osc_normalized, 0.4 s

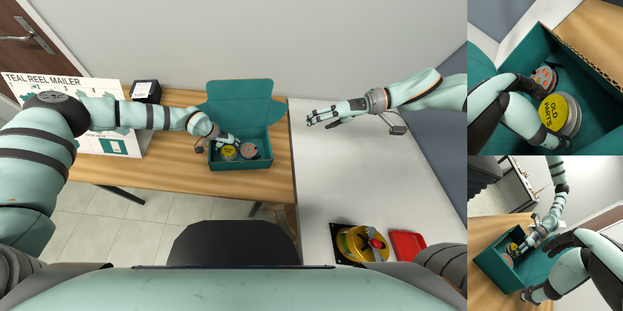R 440 -261 220, 19 37 -91, -8 93 36, 62, tips 13 2 104, 18 76 105, 3 77 105. L 465 22 35, 0 0 -100, -16 99 0, 69, tips 12 1 104, 18 -80 105, 4 -80 105. Base. Head 0 53. Camera 126 -1 581, 50 0 -87, 0 -100 0

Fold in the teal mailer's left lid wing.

[0.000, 0.000, 0.000, 0.000, 0.000, 0.000, -0.54, 0.000, 0.000, 0.000, 0.000, 0.000, 0.000, 0.000, 0.000, 0.000, 0.000, -0.002, 0.307, 0.000, 0.000, 0.000, -0.71, 0.000, 0.000, 0.000, 0.000, 0.000, 0.000, 0.000, 0.000, 0.000, 0.000, 0.000, 0.000, 0.000, 0.000]
